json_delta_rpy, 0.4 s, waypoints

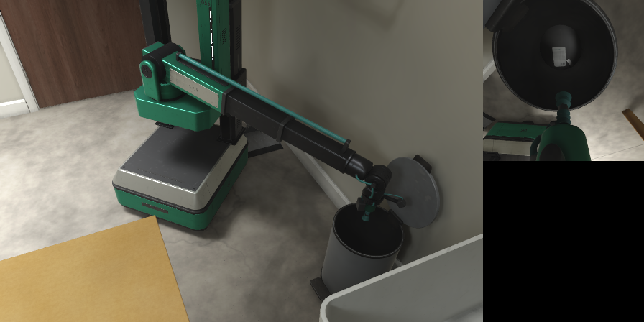R 255 876 409, 0 0 -100, 94 35 0, 40. Camera 1236 827 1454, -69 -29 -66, -39 92 0

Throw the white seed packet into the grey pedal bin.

{"arm": {"position": {"x": 18.8, "y": -19.1, "z": 76.7}, "rotation": {"roll": -0.1, "pitch": 0.0, "yaw": 0.0}}}
